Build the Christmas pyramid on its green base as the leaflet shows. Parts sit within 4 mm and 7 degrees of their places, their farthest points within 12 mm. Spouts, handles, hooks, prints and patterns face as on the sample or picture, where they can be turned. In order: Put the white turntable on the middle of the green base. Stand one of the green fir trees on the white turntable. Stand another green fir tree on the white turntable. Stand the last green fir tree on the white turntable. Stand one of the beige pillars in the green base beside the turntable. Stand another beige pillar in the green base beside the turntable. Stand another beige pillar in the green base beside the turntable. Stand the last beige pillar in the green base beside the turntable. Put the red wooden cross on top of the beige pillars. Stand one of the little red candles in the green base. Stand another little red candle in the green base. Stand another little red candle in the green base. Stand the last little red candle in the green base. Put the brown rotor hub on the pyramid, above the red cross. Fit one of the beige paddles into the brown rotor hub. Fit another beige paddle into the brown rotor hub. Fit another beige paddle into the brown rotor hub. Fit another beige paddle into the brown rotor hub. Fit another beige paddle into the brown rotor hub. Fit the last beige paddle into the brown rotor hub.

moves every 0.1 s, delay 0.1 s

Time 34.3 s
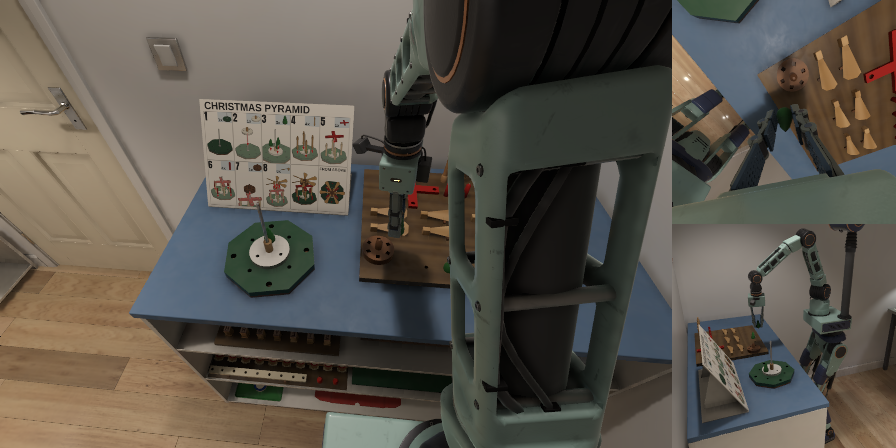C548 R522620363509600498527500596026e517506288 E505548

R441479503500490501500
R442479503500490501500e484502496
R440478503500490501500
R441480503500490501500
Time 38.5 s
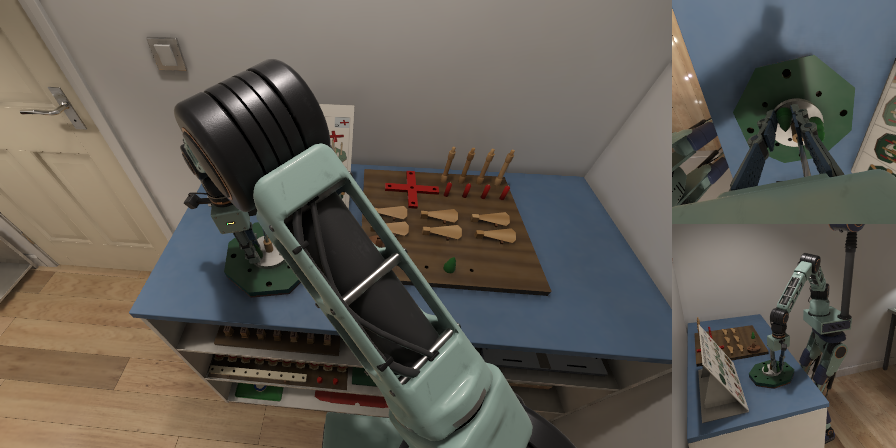C548 R446650366509600502483499599026e481534304 E505548

hold
hold
hold
hold
R500495500
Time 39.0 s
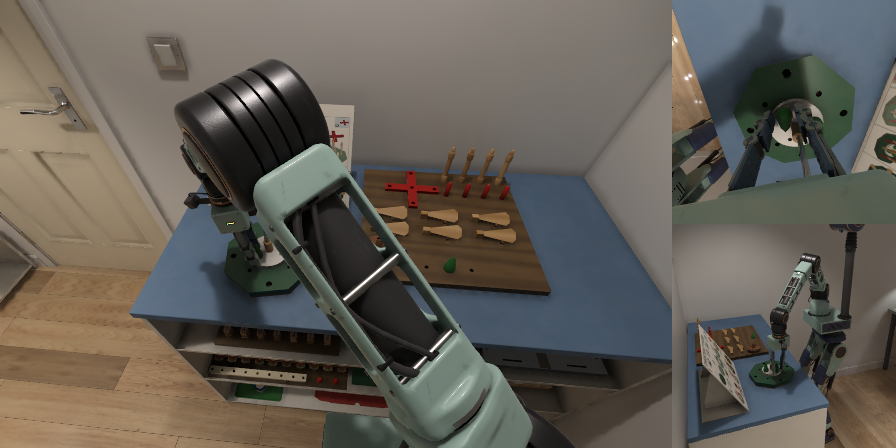C548 R446650366509600502483499599037e481533304 E505548

R500488500
R500476500
R500465500
R500455500
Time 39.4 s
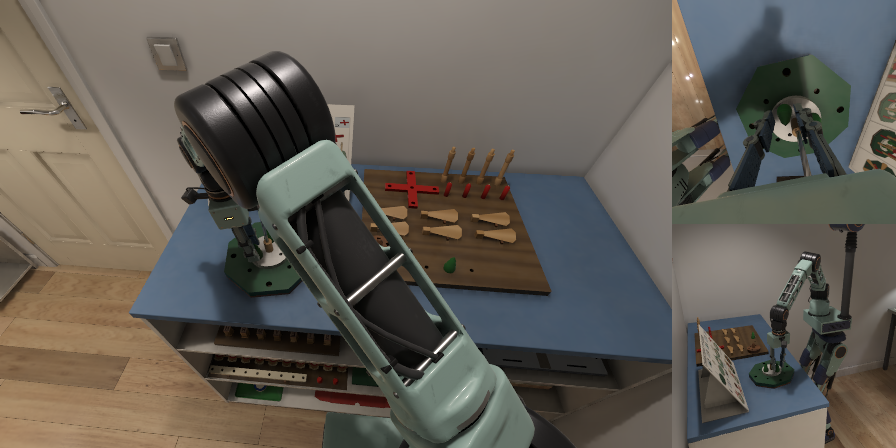C548 R446643366509600502483499599037e484529301 E505548

R499449500
R499447500
R500447501e508486489
R506451500499501500500e509487490
